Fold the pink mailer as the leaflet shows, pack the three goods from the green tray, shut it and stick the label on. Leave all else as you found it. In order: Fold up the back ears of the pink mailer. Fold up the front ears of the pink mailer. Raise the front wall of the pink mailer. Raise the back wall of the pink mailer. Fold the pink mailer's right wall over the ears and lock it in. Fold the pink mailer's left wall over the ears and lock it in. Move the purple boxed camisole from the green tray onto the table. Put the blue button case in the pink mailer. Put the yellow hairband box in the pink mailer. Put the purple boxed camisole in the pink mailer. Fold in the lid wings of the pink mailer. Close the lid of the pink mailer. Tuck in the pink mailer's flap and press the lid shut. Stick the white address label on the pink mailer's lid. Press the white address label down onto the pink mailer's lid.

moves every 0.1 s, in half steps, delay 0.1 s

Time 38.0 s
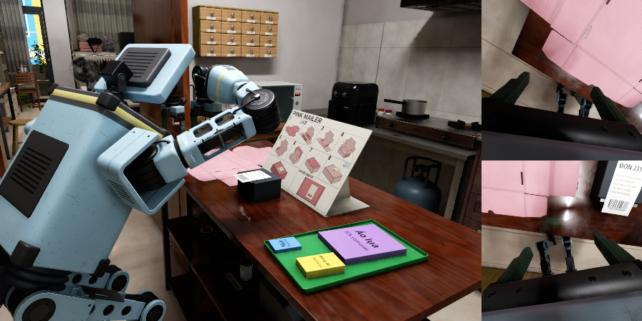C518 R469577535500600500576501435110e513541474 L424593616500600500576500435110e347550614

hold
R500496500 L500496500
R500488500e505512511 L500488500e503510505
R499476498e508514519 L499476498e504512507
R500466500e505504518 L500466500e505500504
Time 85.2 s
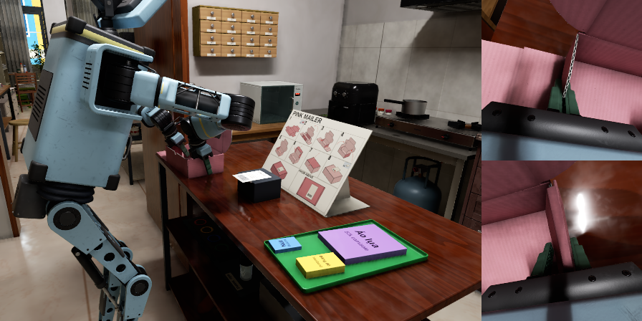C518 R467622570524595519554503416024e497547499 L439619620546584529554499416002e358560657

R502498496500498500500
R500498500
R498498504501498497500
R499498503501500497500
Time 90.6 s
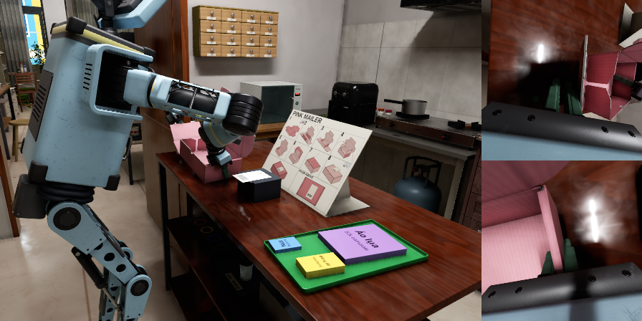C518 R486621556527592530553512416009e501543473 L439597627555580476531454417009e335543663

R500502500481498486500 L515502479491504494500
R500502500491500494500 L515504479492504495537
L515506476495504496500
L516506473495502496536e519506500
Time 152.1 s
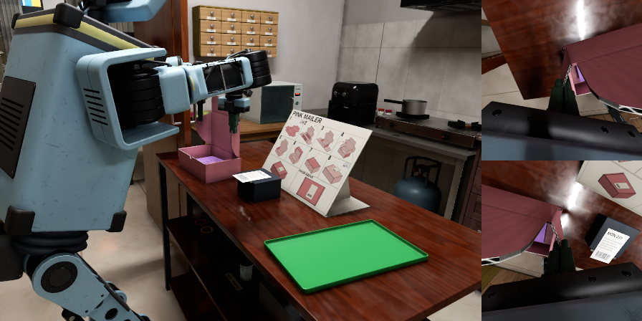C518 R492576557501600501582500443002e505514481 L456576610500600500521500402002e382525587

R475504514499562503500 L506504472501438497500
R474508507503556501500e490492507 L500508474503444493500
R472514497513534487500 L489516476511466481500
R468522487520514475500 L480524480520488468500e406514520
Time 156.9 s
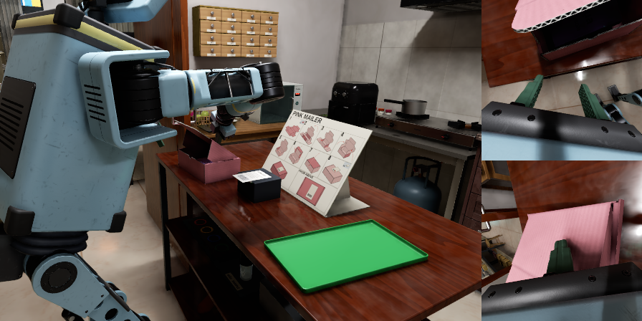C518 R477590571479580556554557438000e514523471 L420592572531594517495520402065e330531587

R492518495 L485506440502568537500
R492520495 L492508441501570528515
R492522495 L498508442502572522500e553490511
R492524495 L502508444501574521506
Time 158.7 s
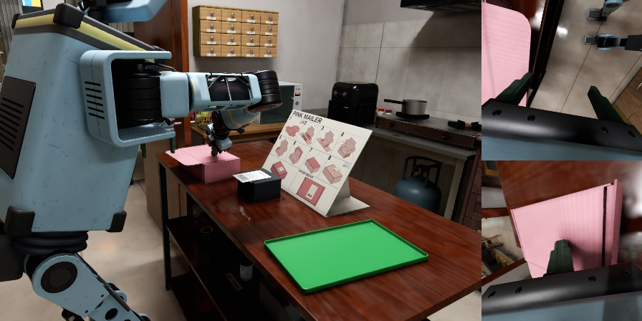C518 R473602569479580556554557438000e513528473 L425598546500600500417500444100e363533591

L517554515
L511554510
L509554506
L507556507e511522495
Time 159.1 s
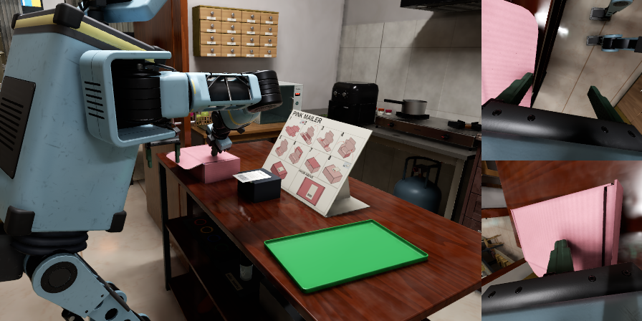C518 R473602569479580557554558438000e513528473 L428609548501600500417501444100e364539590

L502560503
R519494507502500499500 L501546502
R545476521506498498500
R573472536516496495500
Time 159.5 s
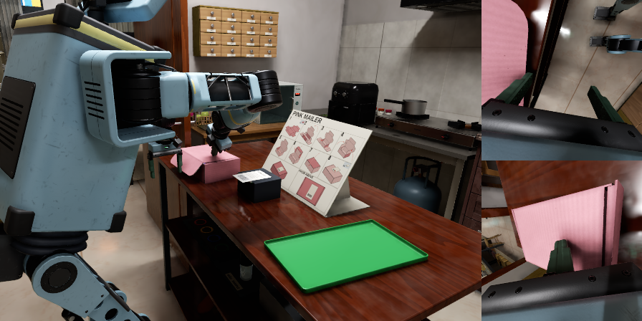C518 R475601570479579557554558439000e514528472 L429619549501600500418501443099e366542589

R583482544522496493500e508520487
R583502547525496491500e502538492
R581512548528496492500e497556495
R563528535520496494500
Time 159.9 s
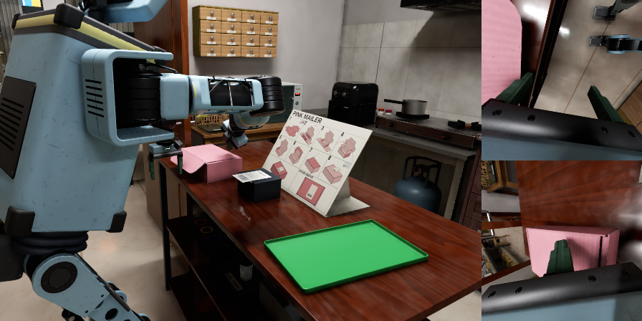C518 R492598579481570568559564451000e515536469 L429619549501600500418501443099e366542589

R542540521512498497500
R509540503
R485536488 L500500500
R472524482 L502492503
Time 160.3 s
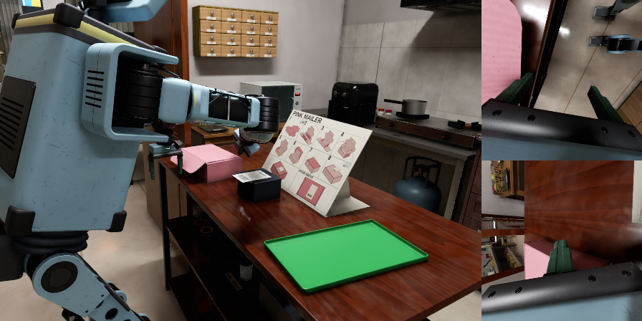C518 R499606582481565573561566457000e513544469 L429619549501600500418501443100e366542589

R472512482 L506480506
R480502487 L514466510
R482504490e502486503 L522452512
R485504495 L526444514
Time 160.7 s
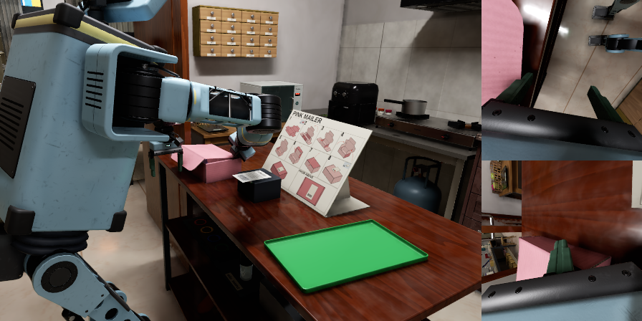C518 R495608579482565574561566457000e514541468 L430614550500600499418500443099e366539589

L528444518
L533454522504502495500
L539466527506500491500
L543482529507500488500
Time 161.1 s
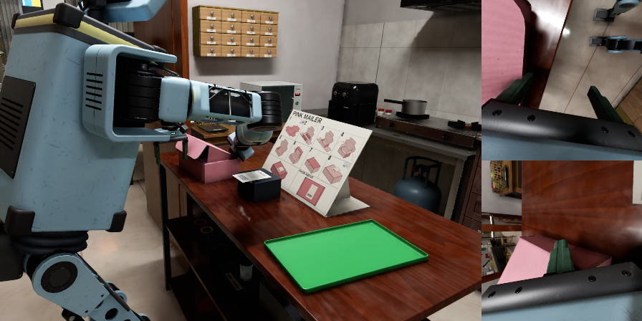C518 R495608579482565574561566457000e514541468 L436603554502600501418502444099e368534590

L547496532506500491500
L534504523504500495500
L516504511
hold
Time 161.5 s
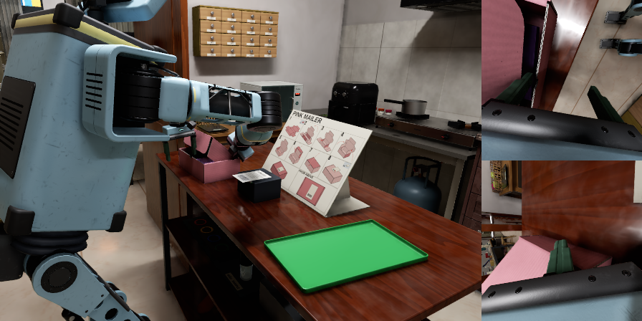C518 R494608579481565574561566457000e514541468 L443603559507600504418508443099e370534589

hold
R496506500500500500500 L504504507502502496500
L507512510e498498501
L504526509
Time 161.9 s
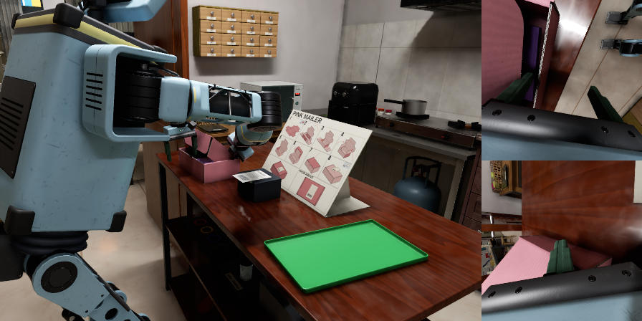C518 R494608579482565574561566457000e514541468 L444603559509599505418510444099e370534589

L500538504
L498546501
R497498499 L497544499
R502468503 L497526499
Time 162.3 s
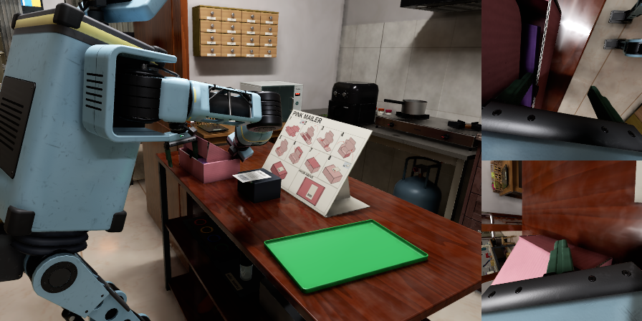C518 R494608579482565574561566457000e514541468 L444611560509599505417510444099e371538589

R505436504496502500500 L498508497
R498424494484504505500 L498500497
R481434479472506508500
R466444465466506510500e500434504
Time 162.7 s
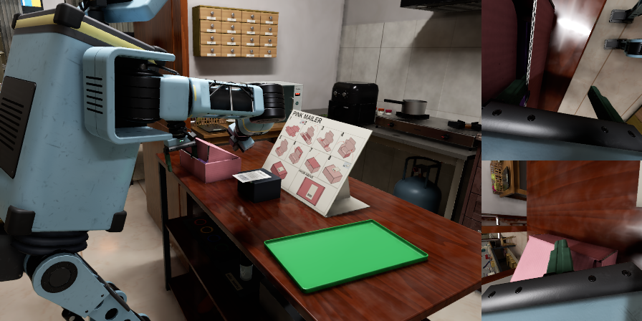C518 R494595578481570569559564451000e516531468 L443613559509599505418510444100e370539589

R454448458468504509500e498434504
R446460457480502506500e501444497
R444474458e505458490
R449498462498500501500e505474490
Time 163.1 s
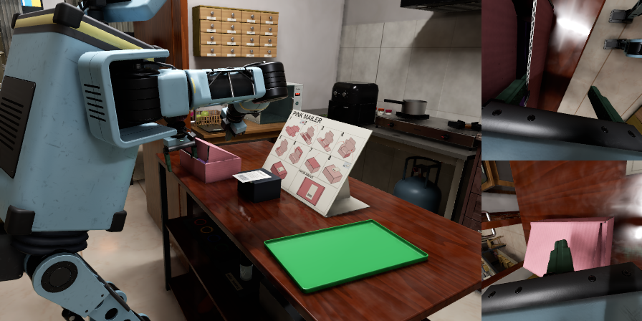C518 R484585570480580556554557438000e517519467 L443613559509599505418510444100e370539589

R457516471e501488497 L500500500
R467530478e498500504 L500494500
R476532485 L497488499
R484526489 L496474498502500499500
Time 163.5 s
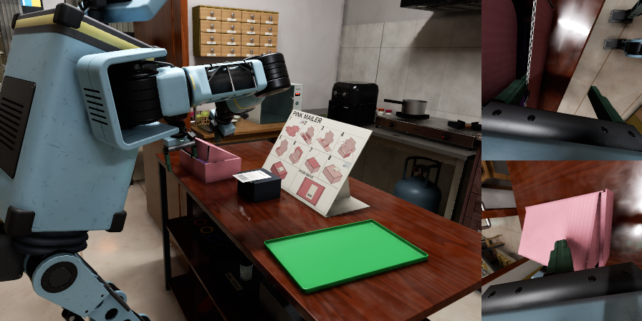C518 R475589564480580556554557438000e516517467 L443613559509599505418510444100e370539589

R490520492 L492462495
R492516495 L485454495
R495518496 L473450496
R494524494 L458450498
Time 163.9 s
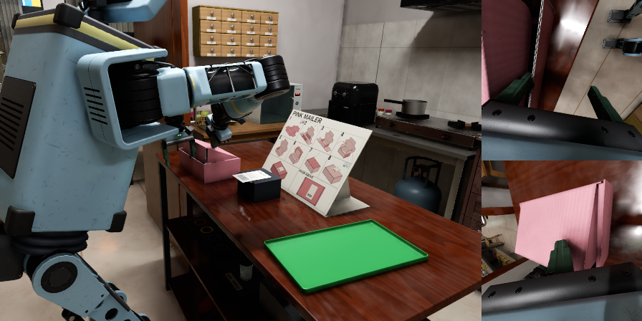C518 R473592563480580556554557438000e516519468 L441605558509599506417511445100e367534590

R492530495 L447456503e445470507
R492534495 L446470504
R495536496 L454480503
R496536498e495518508 L473490503
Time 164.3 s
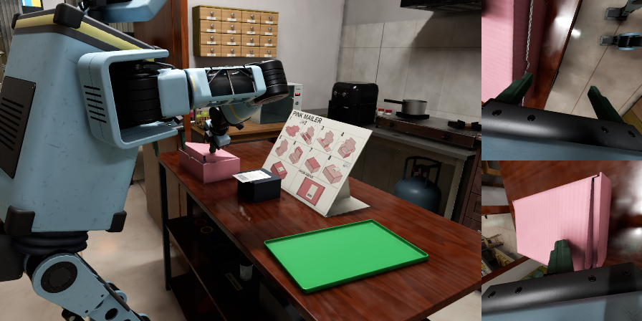C518 R472598562479580556554557438000e516523468 L430596559509599506418511444100e355530591

R497532499e494514509 L489496502
R500520500 L497498499
hold
hold
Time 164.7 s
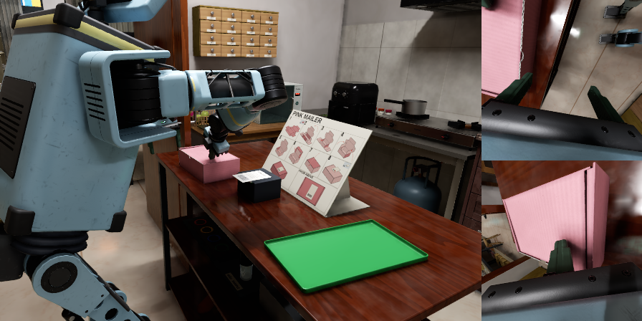C518 R472603562479580557554558438000e515525469 L427595559509599506418511444100e354529591

hold
R501490497 L501500502
R501474494 L502500503
R506468487497494492500 L507500510497500499500
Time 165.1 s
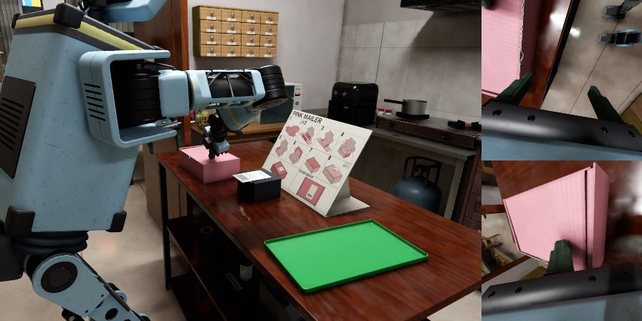C518 R472601561479580556554557438000e516524469 L427595559509599506418511444100e354529591

R510474475494486483510 L514500517494500499497
R516488459489476469508 L523498528491502497500
R523500444485466455511e491442501 L531498537488502496490
R530506435482462447500e486438504 L535498544488502496500
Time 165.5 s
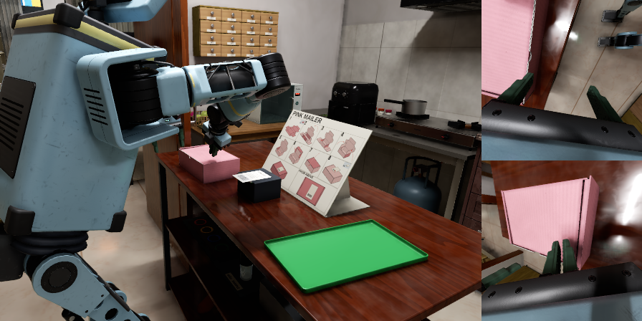C518 R475598553489587547574539445007e516514467 L432595565511599499417509444087e353530591

R530506433482460447510e483444506 L537498545487502494491
R529508431481460448500e481450508 L535498547487502494500
R530506433481462448505e484462505 L538496547487502494490
R531506434481462448500e492484503 L538498547488502496500
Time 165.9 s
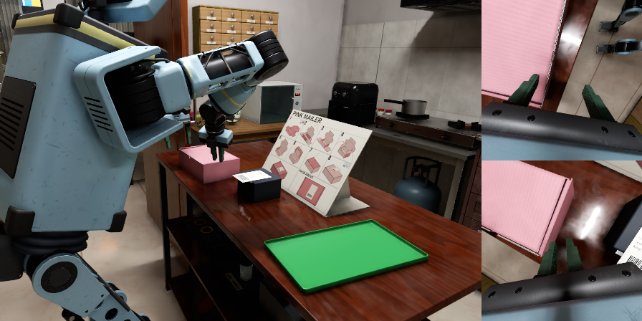C518 R482599538513593535595499468022e513503468 L440594575514598489417506445068e356530591

R533504433482460447504e499494498 L538498547488502496490
R533504433482460447500e503504498 L538498547487502494500
R532502436482462447505e504512500 L538496547487502494490
R531502437481462448500e509528499 L537498545485502495500
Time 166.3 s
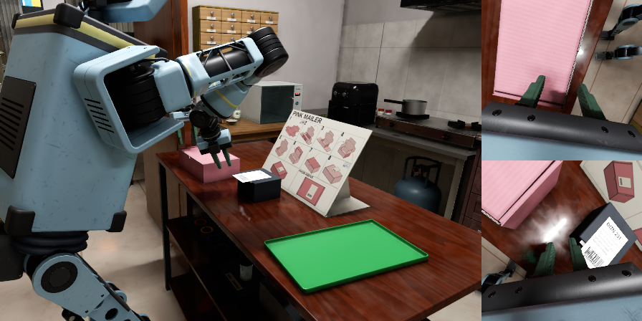C518 R489600524539587530591459499031e513504468 L448594585517596479416503446048e362532591

R532498439482462447505e518536491 L538496547487500494480
R531502437482462447500e521550489 L535500547488500496500
R528496444485464450500e517544489 L535492544490502495500
R517502463490478470500e510530493 L521502525492502498500
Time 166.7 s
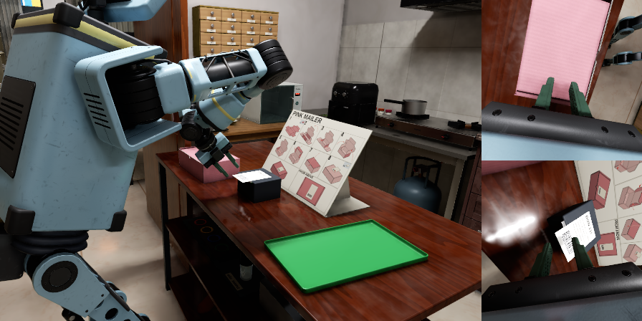C518 R495599511561572534566431530036e517513465 L456593595520593469415501447028e371534589

R507500488496492491500e502508499
R500500500499500498500 L501498502
hold
R500500500
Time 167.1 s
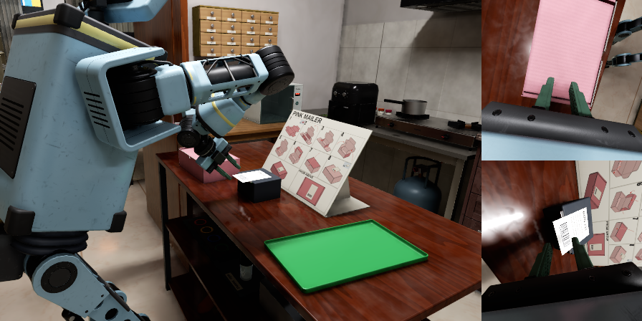C518 R495599509563570535561428533036e517514466 L457593596520592468415500447028e373535589

R503502501
R513514508e511524488
R524528515e519544478
R530530516e519548474
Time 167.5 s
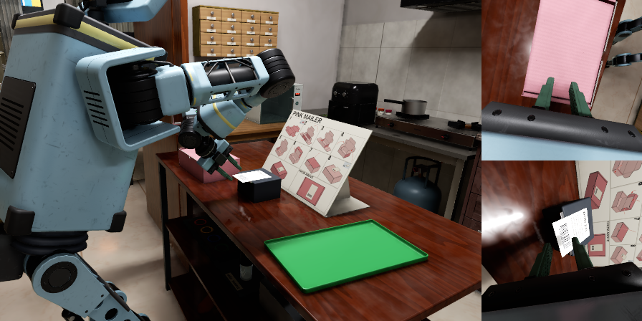C518 R498602511563570535562428533036e519519463 L457593596520592468415500447028e373535589

R526520514e518538472
R520500513e512514478
R516482511
R509478506
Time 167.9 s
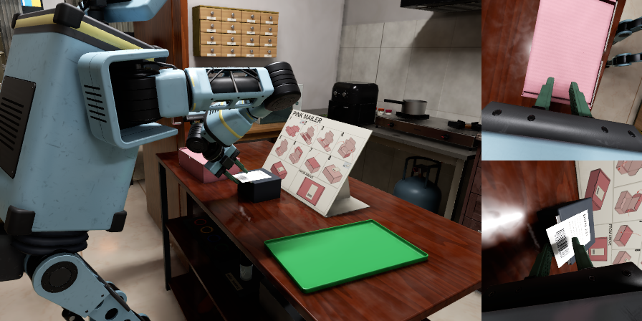C518 R503603514562570535562429533036e522522458 L457593596520592468415500447028e373535589

R503486501500500500464
R499494498
R496494498
hold
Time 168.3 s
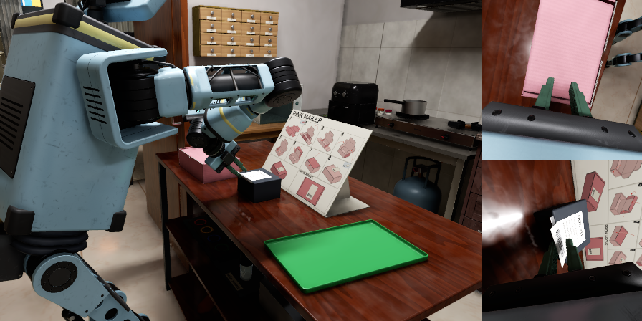C518 R502601513562570535562429533002e522520458 L457593596520592468415500447028e373535589

hold
hold
hold
hold
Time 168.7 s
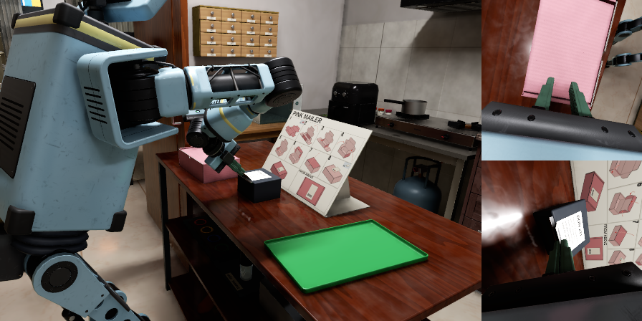C518 R502600513562570535562429533000e522520458 L457593596520592468415500447028e373535589

Re504512495
Re511536481
R500500500e515552471
Re513558468
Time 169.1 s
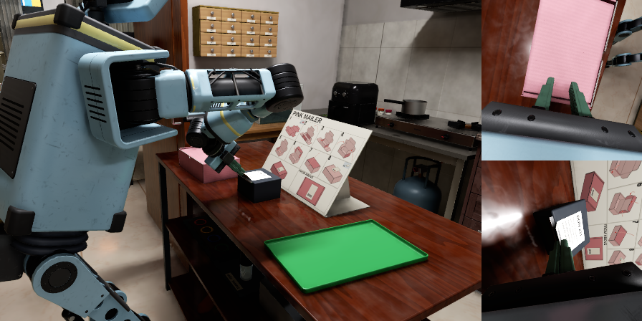C518 R502601513563570535562429533000e524527455 L457593596520592468415500447028e373535589

R500500500502500499500e508558468
Re505558468
Re503550475
R502502499
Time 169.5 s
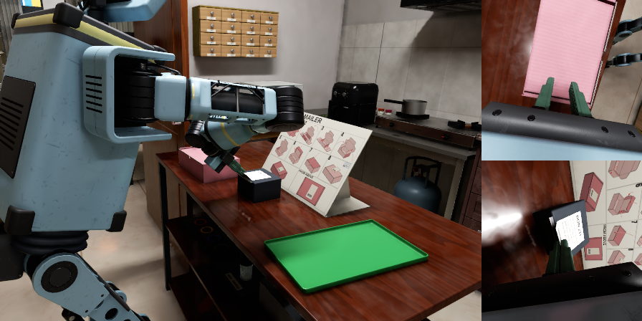C518 R502601513563570535561428533000e525538448 L457593596520592468415500447028e373535589

hold
hold
hold
R497482499
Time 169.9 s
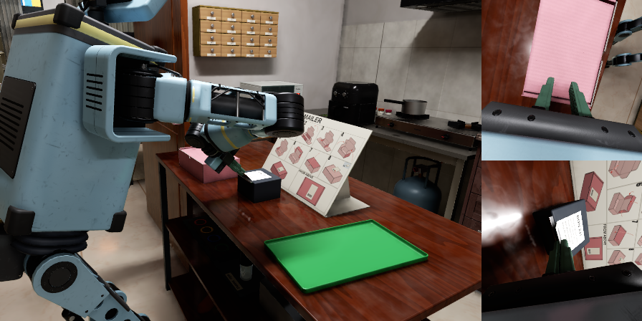C518 R502601513563570535561428533000e525539448 L457593596520592468415500447028e373535589

R495464496
R492448495
R496440498
R499432506498500504500
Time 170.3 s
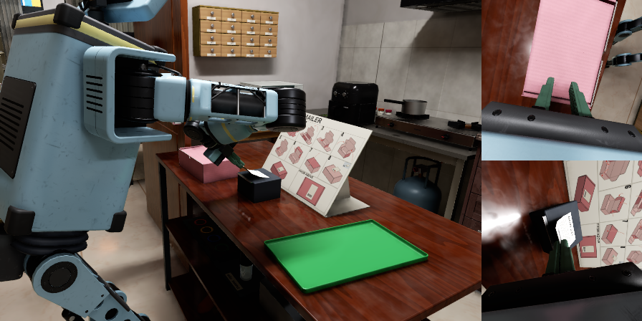C518 R501590513563570535561428533000e526534447 L457593596520592468415500447028e373535589

R499428513494500509500
R491430527495500508500
R482440545e486462540
R466456565501498497500e472472568
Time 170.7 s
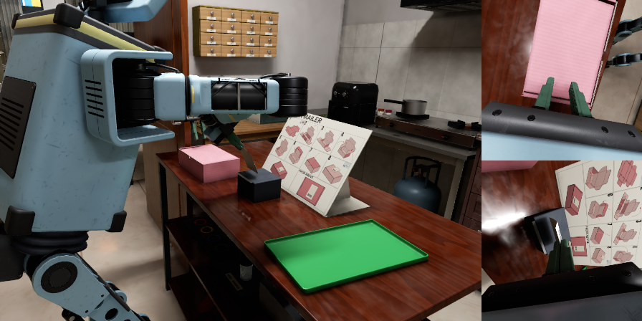C518 R499576518559573533565432535000e525526451 L457593596520592468415500447028e373535589

R455470577503496493500e462484582
R448484581504496495500e451478586
R447488584504498495500e442468587
R447496584505498492500e439480582
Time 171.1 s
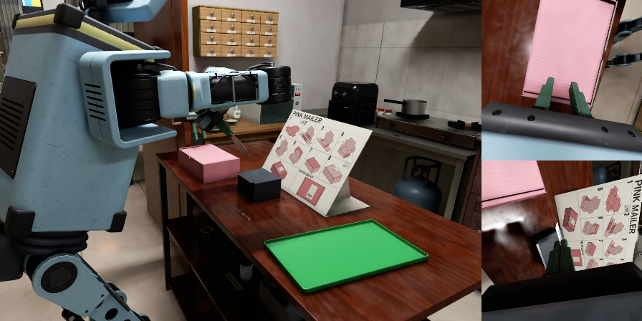C518 R489571536561570536561429534000e516521469 L457593596520592468415500447028e373535589

R447506584505496492500e436502575
R447514584504496495500e435512568
R446520582504498495500
R448528581504496495500
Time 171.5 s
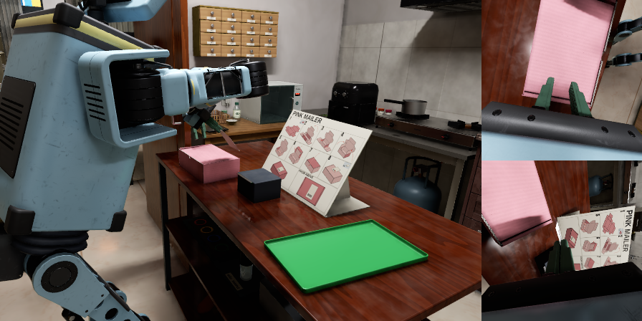C518 R478574554564566538557425534000e501522485 L457593596520592468415500447028e373535589

R448530581506496494500
R450534580506496494500
R452534574504496495500
R473522546502498496500
